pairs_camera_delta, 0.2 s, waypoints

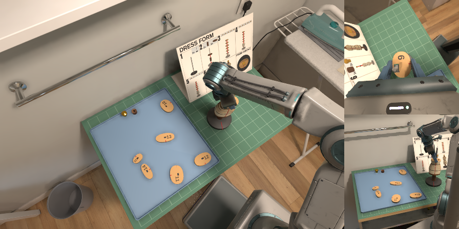R 238 -56 771, 45 27 85, 15 92 -37, 49. Camera 893, 1 -38 -92

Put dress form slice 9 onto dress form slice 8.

position x=+0 y=+1 z=+2 rotation rx=-0.4 ry=-0.2 rz=+0.1 grip=-10
